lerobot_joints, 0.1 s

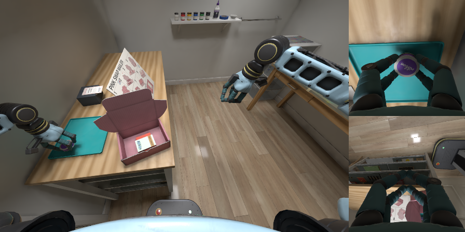R joints 96 57 -85 96 99 -86 -141, 522 -235 201, 14 21 -97, -99 0 -14, 0, tips 19 -7 130, 19 6 131, -19 6 130, -19 -7 130. L joints 44 95 -60 102 91 -74 -78, 375 503 49, 0 0 -100, -8 100 0, 31, tips 19 23 130, 19 -24 131, -19 -24 131, -19 24 131. Torso joints 714. Base. Head 0 50. Camera 130 1 550, 64 0 -77, 0 -100 0
{"right_j1.pos": 96.2, "right_j2.pos": 57.1, "right_j3.pos": -85.3, "right_j4.pos": 96.4, "right_j5.pos": 98.5, "right_j6.pos": -85.7, "right_j7.pos": -140.9, "right_grip.pos": 0, "right_thumb_x.pos": 18.6, "right_thumb_y.pos": -7.0, "right_thumb_z.pos": 130.3, "right_index_x.pos": 18.6, "right_index_y.pos": 6.1, "right_index_z.pos": 130.5, "right_middle_x.pos": -18.6, "right_middle_y.pos": 6.3, "right_middle_z.pos": 130.4, "right_ring_x.pos": -18.6, "right_ring_y.pos": -6.8, "right_ring_z.pos": 130.3, "left_j1.pos": 44.5, "left_j2.pos": 95.5, "left_j3.pos": -59.9, "left_j4.pos": 101.8, "left_j5.pos": 90.6, "left_j6.pos": -74.2, "left_j7.pos": -78.0, "left_grip.pos": 28, "left_thumb_x.pos": 18.9, "left_thumb_y.pos": 23.4, "left_thumb_z.pos": 130.5, "left_index_x.pos": 18.6, "left_index_y.pos": -23.7, "left_index_z.pos": 130.8, "left_middle_x.pos": -18.6, "left_middle_y.pos": -23.6, "left_middle_z.pos": 130.7, "left_ring_x.pos": -18.6, "left_ring_y.pos": 23.6, "left_ring_z.pos": 130.6, "t1.pos": 713.9, "forward.pos": 0.0, "left.pos": 0.0, "turn_left.pos": 0.0, "pan.pos": -0.1, "tilt.pos": 49.9}

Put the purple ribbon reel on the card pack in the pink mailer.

{"right_j1.pos": 96.2, "right_j2.pos": 57.1, "right_j3.pos": -85.3, "right_j4.pos": 96.3, "right_j5.pos": 98.5, "right_j6.pos": -85.7, "right_j7.pos": -140.9, "right_grip.pos": 0, "right_thumb_x.pos": 18.6, "right_thumb_y.pos": -5.7, "right_thumb_z.pos": 129.3, "right_index_x.pos": 18.6, "right_index_y.pos": 2.5, "right_index_z.pos": 128.8, "right_middle_x.pos": -18.6, "right_middle_y.pos": 3.2, "right_middle_z.pos": 128.6, "right_ring_x.pos": -18.6, "right_ring_y.pos": -3.6, "right_ring_z.pos": 128.5, "left_j1.pos": 45.5, "left_j2.pos": 96.1, "left_j3.pos": -58.5, "left_j4.pos": 102.3, "left_j5.pos": 91.5, "left_j6.pos": -76.7, "left_j7.pos": -78.2, "left_grip.pos": 14, "left_thumb_x.pos": 18.6, "left_thumb_y.pos": 16.7, "left_thumb_z.pos": 129.0, "left_index_x.pos": 18.6, "left_index_y.pos": -13.7, "left_index_z.pos": 128.3, "left_middle_x.pos": -18.6, "left_middle_y.pos": -12.9, "left_middle_z.pos": 128.2, "left_ring_x.pos": -18.6, "left_ring_y.pos": 13.2, "left_ring_z.pos": 127.9, "t1.pos": 713.8, "forward.pos": 0.1, "left.pos": 0.2, "turn_left.pos": 0.0, "pan.pos": -0.1, "tilt.pos": 49.9}
